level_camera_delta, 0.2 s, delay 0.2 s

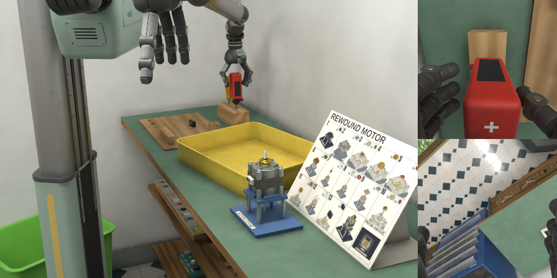R -84 178 904, 0 100 0, 20 0 98, 126, tips 0 -75 145, 23 74 147, 0 74 147, -23 74 147. L 99 543 2303, 1 100 -1, -96 1 -27, 61, tips 0 40 145, 23 -39 147, 0 -38 146, -23 -39 146. Base. Camera 1528, -1 32 95, 100 3 0

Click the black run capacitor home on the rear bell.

R500500500 L499436499500500500501t500501500i500500500m500500500r500500500 B500500500
